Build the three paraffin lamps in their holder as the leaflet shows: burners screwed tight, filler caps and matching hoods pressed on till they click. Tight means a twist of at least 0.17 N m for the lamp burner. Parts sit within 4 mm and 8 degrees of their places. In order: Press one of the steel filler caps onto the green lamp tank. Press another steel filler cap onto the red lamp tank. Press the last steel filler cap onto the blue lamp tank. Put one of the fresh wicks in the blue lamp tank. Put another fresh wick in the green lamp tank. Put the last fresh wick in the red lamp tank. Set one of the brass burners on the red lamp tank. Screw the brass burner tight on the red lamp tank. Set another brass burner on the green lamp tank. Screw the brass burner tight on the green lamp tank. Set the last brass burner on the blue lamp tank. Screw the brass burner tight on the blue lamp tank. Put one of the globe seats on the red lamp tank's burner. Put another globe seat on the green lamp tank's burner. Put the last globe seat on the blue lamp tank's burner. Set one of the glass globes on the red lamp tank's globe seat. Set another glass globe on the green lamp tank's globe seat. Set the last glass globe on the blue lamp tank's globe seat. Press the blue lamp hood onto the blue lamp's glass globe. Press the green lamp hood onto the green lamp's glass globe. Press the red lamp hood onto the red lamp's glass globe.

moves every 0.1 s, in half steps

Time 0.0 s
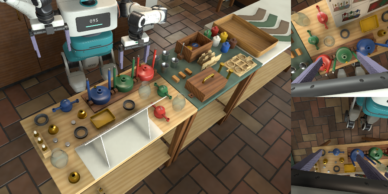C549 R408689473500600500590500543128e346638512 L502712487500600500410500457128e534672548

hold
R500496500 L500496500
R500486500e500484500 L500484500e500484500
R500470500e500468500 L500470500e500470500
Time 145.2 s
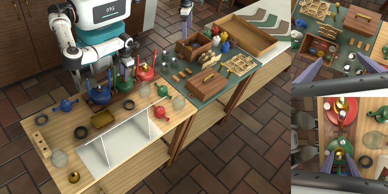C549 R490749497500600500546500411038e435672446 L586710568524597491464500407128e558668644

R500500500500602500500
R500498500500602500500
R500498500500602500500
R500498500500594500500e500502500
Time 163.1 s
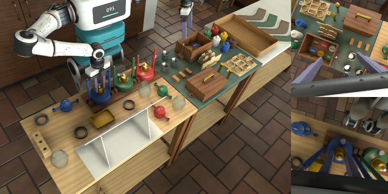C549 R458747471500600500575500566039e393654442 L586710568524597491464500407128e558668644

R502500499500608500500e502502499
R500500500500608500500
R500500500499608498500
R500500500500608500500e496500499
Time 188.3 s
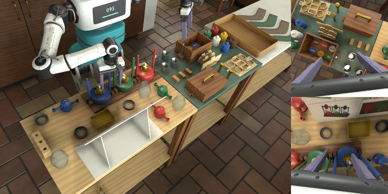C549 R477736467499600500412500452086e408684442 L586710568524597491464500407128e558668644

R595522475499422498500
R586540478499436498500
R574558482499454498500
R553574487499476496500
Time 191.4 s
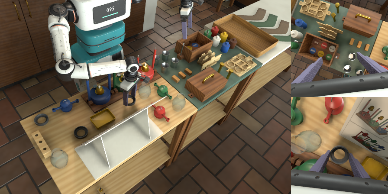C549 R500753461500600500448500414069e426689446 L586710568524597491464500407128e558668644

R521404531501488502500
R536420551501480502500
R549440566500472500500
R556458576500462500500e574460526
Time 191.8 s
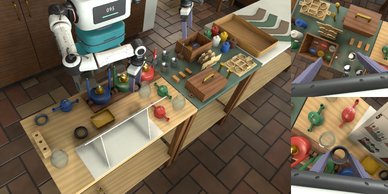C549 R508735472500600500462500408069e437681448 L586710568524597491464500407128e558668644

R559472584500454500500e576452532
R560480586500448500500
R562482587502444499500
R560482588501446497500
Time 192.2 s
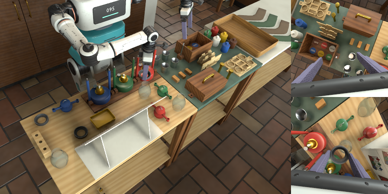C549 R521730491499600500501500400069e455673458 L586710568524597491464500407128e559668644

R554484590499448498500
R535482594499452498500
R512484595501458497500
R488492586501466497500e521484525
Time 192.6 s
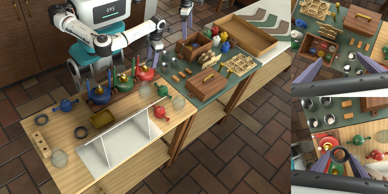C549 R529726512500600500537500407069e467670470 L586710568524597491464500407128e559668644

R470504571500474500500e508482510
R468528550
R476548531503496501500
R488550514
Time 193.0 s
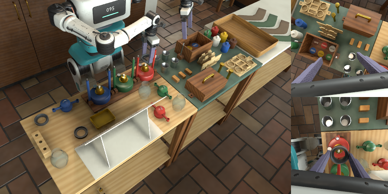C549 R523732523500600500548500412069e468670472 L586710568524597491464500407128e558668644

R497538503
R501520502
hold
R500500500
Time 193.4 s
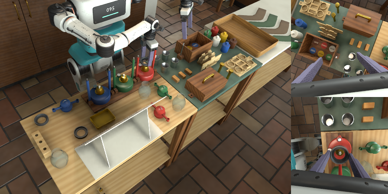C549 R522737524500600500548500412069e468673472 L586710568524597491464500407128e558668645

hold
hold
R499508498
R499520496
R499534496
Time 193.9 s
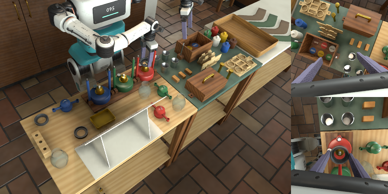C549 R522739524500600500548500412069e468674472 L586710568524597491464500407128e558668645

R499542498
R500538500
R500532500
R500526500
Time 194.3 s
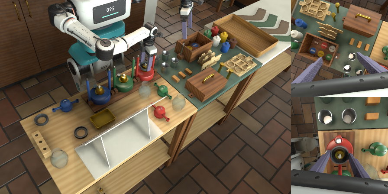C549 R522747523500600500548500412069e467678472 L586710568524597491464500407128e558668645

R500520500
R500512500
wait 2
R500500500500500500514
hold
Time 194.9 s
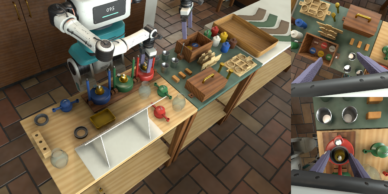C549 R522750523500600500548500412069e467680472 L586710568524597491464500407128e558668645

hold
hold
hold
hold
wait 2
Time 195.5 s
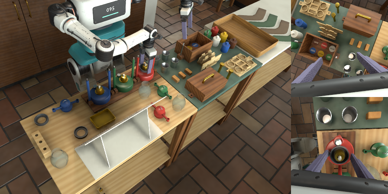C549 R522750523500600500548500412083e467680472 L586710568524597491464500407128e558668644

R500484500
R501464497
R509440489500502500500
R517426475500504500500
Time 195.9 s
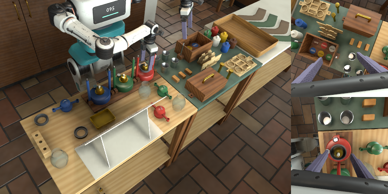C549 R523740522500600500547500412083e467676471 L586710568524597491464500407128e558668645

R527434460500506500500
R530454444500508500500
R516478427500510500500
R496496417498512501504
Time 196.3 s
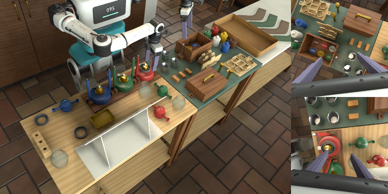C549 R528732508500600500541500409083e465670468 L586710568524597491464500407128e558668645

R468506414498514501500
R443510416500518500500
R429514418500520500500
R424514422500520500503
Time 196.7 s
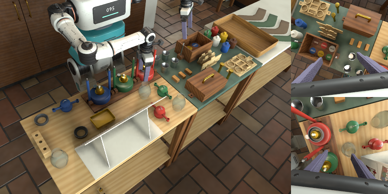C549 R515734489501600500528500404087e451671455 L586710568524597491464500407128e558668645

R423514424501522502500
R423514424501524502500
R424514422501524502500
R424514422499522503500
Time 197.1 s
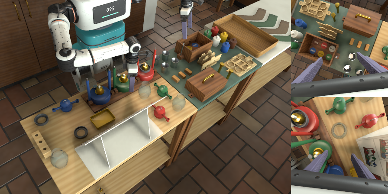C549 R500737474501600500512500401087e430673445 L586710568524597491464500407128e558668645

R424514422499524503500
R424514422501524502500
R424512422500522500500
R424512422498522501500
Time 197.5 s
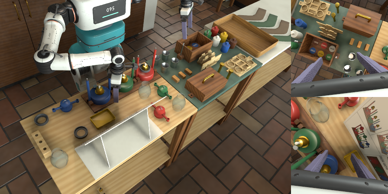C549 R483740456501600500494500400086e409674441 L586710568524597491464500407128e558668645

R425514424501522502500
R425514424501522502500
R424514422498522501500
R422514422498520501500
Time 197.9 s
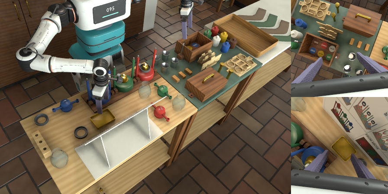C549 R464743437500600500476500403086e391674442 L586710568524597491464500407128e558668645

R422514422501516502500
R426514421501514502500
R426516423498512501500
R430522428498510501500
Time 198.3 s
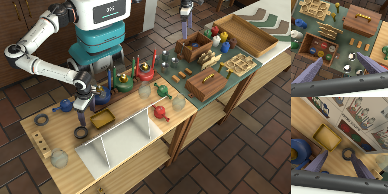C549 R448747419500600500466500406086e379674446 L586710568524597491464500407128e558668645

R446538444
R462552462500502500500
R479552480
R491540490
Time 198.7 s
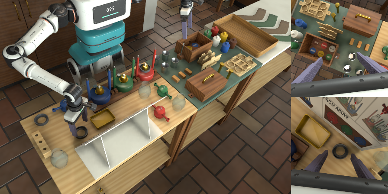C549 R440757412500600501464501407086e375677447 L586710568524597491464500407128e558668645

R499520498
hold
hold
R500500500
